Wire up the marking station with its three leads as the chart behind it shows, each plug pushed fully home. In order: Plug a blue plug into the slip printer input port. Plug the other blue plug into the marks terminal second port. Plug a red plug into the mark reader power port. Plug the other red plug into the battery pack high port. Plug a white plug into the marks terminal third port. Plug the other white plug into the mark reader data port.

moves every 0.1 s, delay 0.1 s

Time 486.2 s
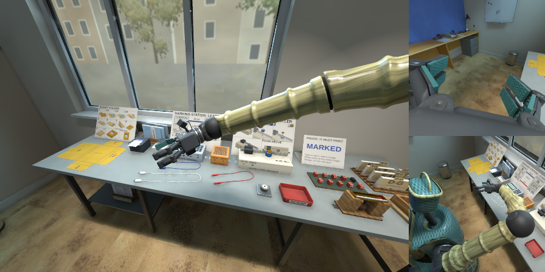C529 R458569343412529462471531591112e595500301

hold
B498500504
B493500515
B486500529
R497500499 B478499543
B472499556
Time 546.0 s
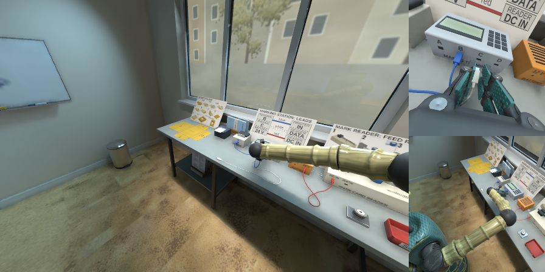C529 R602635436555557561574500433016e632558308

hold
hold
hold
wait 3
R504500505500501500500
R509500510
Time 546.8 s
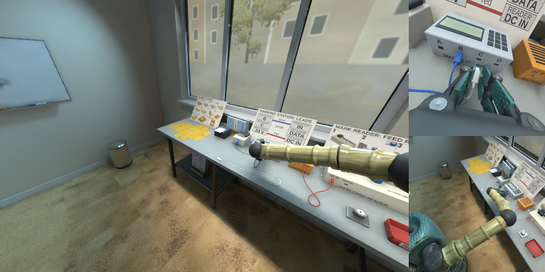C529 R602635436555557561574500433016e632558308

R510500512
R508500509
R505499506
R503499504
R503499504
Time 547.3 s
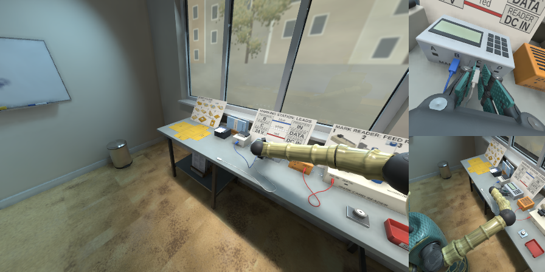C529 R606635441555557560574500432016e631559310

R503499503
R503499503
R503499503
hold
hold
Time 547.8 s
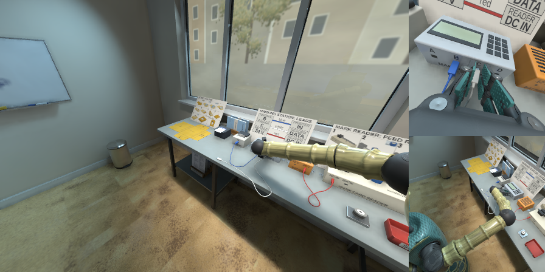C529 R607635442555558560574500432016e631559310

hold
R505499503
R507499505
R509499506
R509499506
R507499504
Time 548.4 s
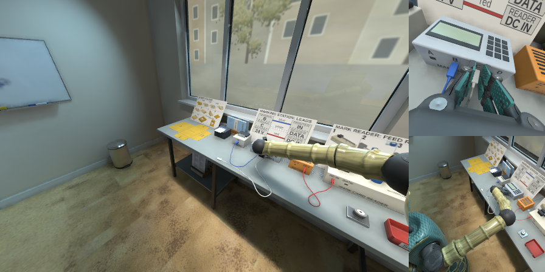C529 R608635443555559560574500433016e631560310

R506499504
R503499502
R500500500
R499499499
R498499498
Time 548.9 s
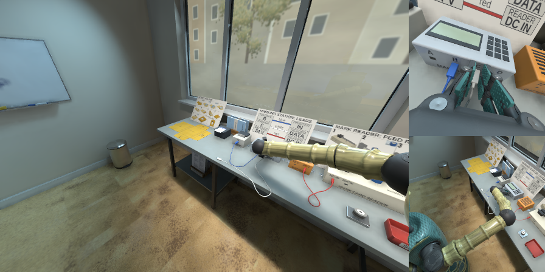C529 R608635443555558561574500433016e631560310

R498499498
hold
hold
R498499498499500500513
hold
hold
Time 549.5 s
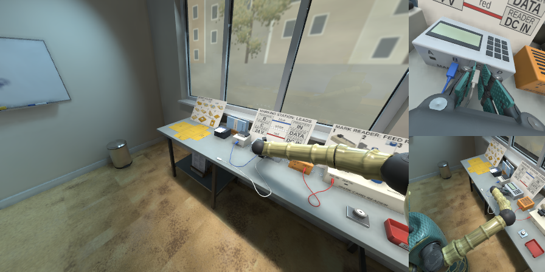C529 R608635443555557561574500433018e630560310

hold
R496494496500500500504
R489483490500499500500
R481477488498495501500
R475480492495489502500
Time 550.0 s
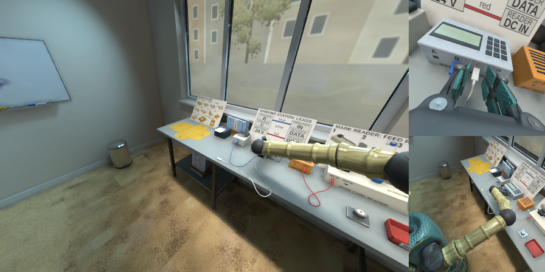C529 R605632440555557561574500433033e631557309

R473487498494484503500
R474493502493482504500
R474495503493482505500
R474495504493482504500
R474495503494481503500e505501496
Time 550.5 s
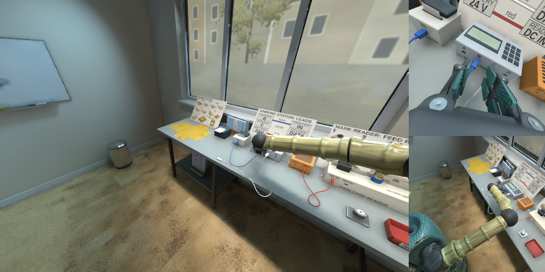C529 R592625439534567566590498456033e634551305

R474496503495481503500
R474498502496481503500
R473497503497480502500
R472498502498480502500
R472499502499480501500
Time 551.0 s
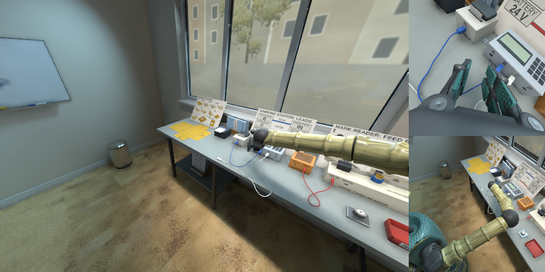C529 R578623440508573567599499489033e635551304

R472500502500480501500
R471500501500480501500
R471501501500481501500
R472502501501481501500
R472503501502480502503
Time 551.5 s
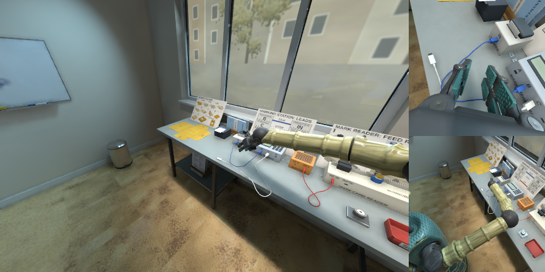C529 R562623441483574565597500525033e635554305

R473505500503481503500
R474506500504481503505
R474507500504481503500
R474508500504481504504
R475509500505482505500
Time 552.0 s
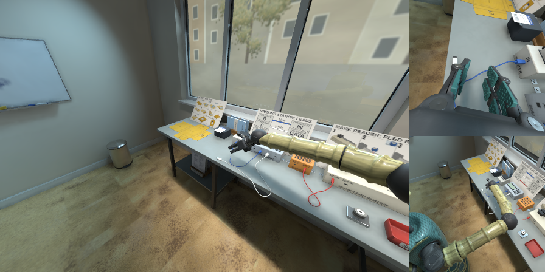C529 R549625441461571559584501555038e635567308

R476510500506482506504
R476511499506482506500
R478510499505484505500
R481508499504487504500
R488505500503491503500
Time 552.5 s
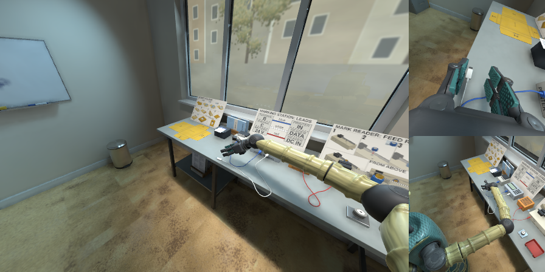C529 R535631441435561546559501581046e632591310

R495503500502496502500
R499500500
hold
hold
R498506500500503500491
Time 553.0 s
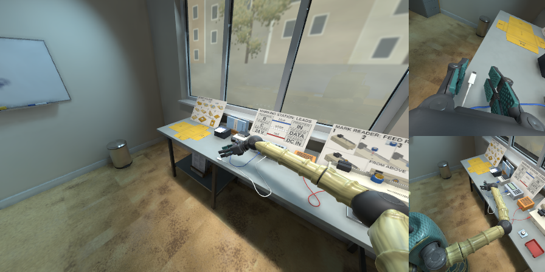C529 R532632441430557543552500585046e630597311

R496512499500506500482
R495516499500507500500
R495518501500507500500
R495518503
R494516503
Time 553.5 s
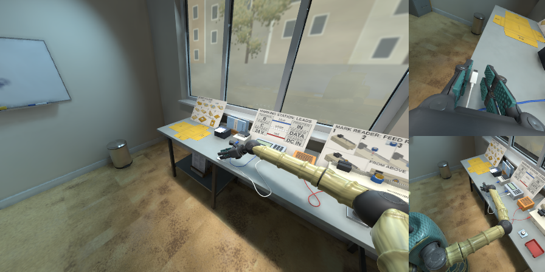C529 R530639441434557549560500580028e631596311

R495512502
R497507502
R499503501
R500502500
hold
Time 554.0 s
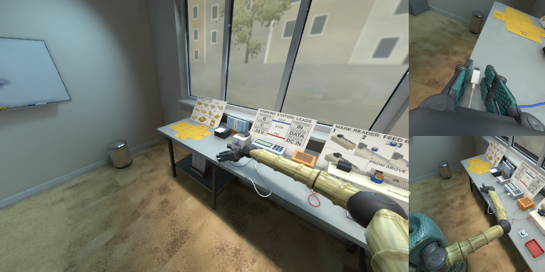C529 R528644442435557550561500579028e629599312

R500501500500500500472
hold
hold
hold
hold
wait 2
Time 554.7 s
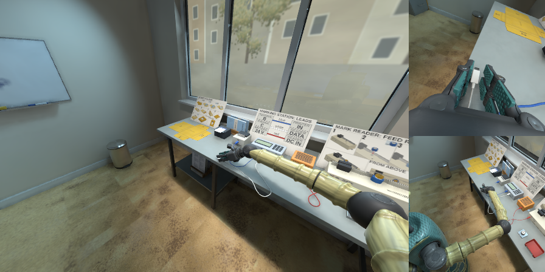C529 R528644442435557550561500579016e629599312

R499501499
hold
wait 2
R504488498499504499500
R510475494498508499500
R524467488498511498500
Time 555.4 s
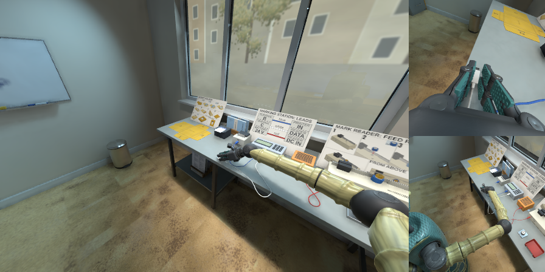C529 R529643442436557551563500578016e630597311

R535472481496514497500
R544479478494514496500
R546484476493514496500
R547487476493514496500e522463474
R548488476494514495500e521469473
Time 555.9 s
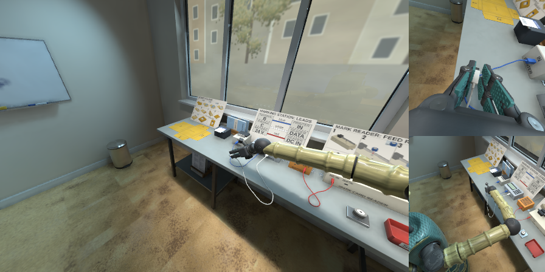C529 R550629431455565561581502558016e643569301

R548490475494514496500e520472472
R547491475495514497500e519477472
R548492475495514497500e519482471
R548495475496515497500e519486470
R548496475497515498500
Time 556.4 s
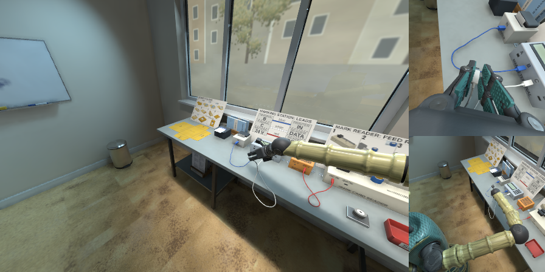C529 R576624417476572565594501535016e654556285

R547497475498514499500
R548498475498514499500
R549500474499514499500
R548500474499514500500e518505467
R547501474499514500500
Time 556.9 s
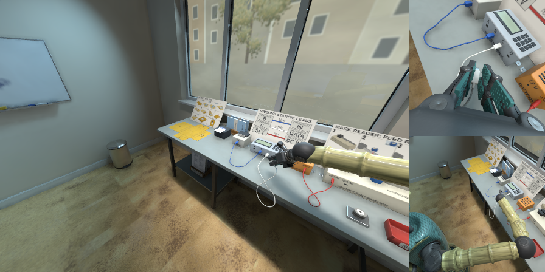C529 R602624404494574567600500509016e665552267

R548501475500515499500
R548501475501515499500
R548502474501514499500
R547503474502514498500
R547504474503514498500e512512467
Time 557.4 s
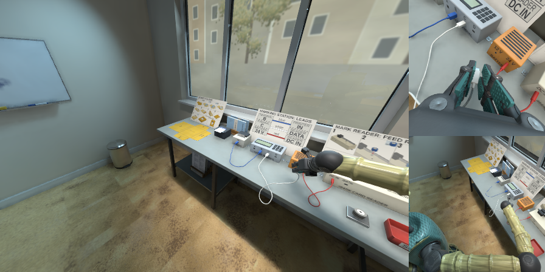C529 R628624390512573567598500482016e673555249

R547505473503514498500e512514465
R547505473504515497500e510515468
R546506473505515497500e509513467
R546507473506514497500e507514469
R546507473506514496500e507515468
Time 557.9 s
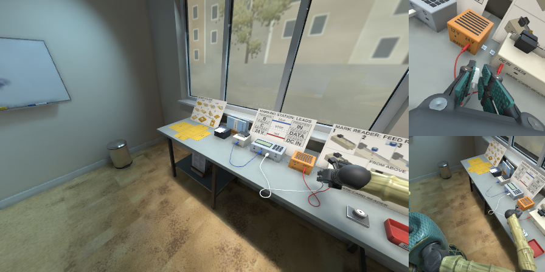C529 R654627375533566567590499457016e679562230

R546509473506515496500
R544511477506515496500
R534515489504513497500
R522517500502511498500
R510511504
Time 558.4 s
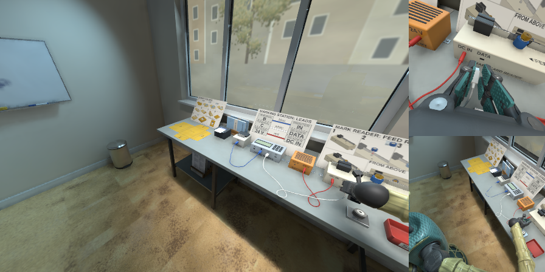C529 R676634365552558562576500435016e682569219

R502504502500502500500
hold
hold
hold
hold
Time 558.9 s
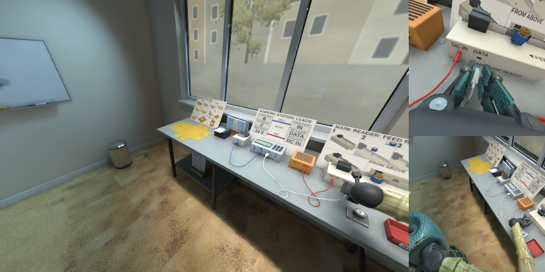C529 R677636366555558560574500433016e681570221

R505498506
R511498512500501499500
R511499514
R509500510
R506499507
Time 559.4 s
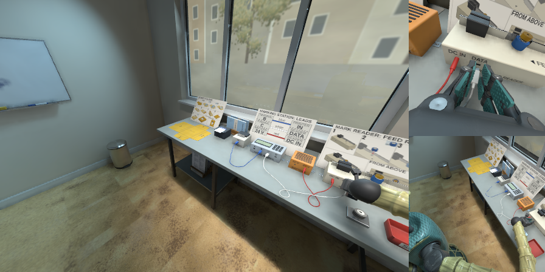C529 R681636370556557560573500432016e681569224

R504499504
R502499504
R502499503
R502499503
R503499503
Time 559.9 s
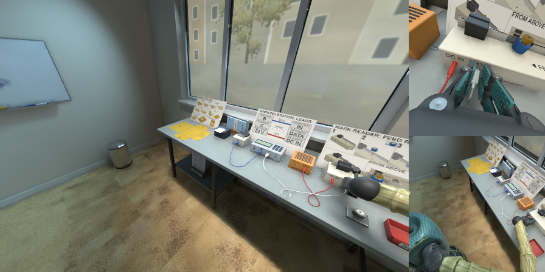C529 R683635372556558560573500432016e681569227

hold
hold
hold
R503499504
R505499506
R506499507502500499500
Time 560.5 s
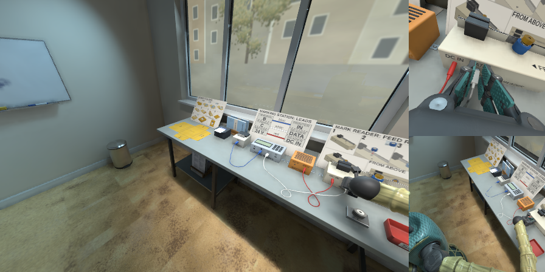C529 R684635373555558560573499432016e681569227

R507499508
hold
hold
R502500503
R500500501
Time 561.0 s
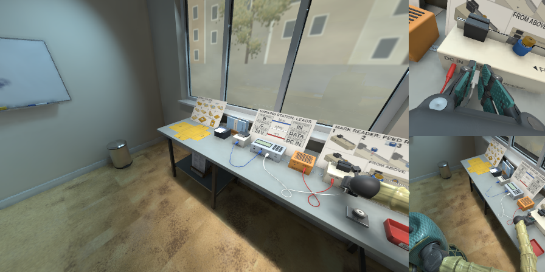C529 R685635374555558560574500432016e681568228

R499500499
R498500499
hold
R498499499
hold
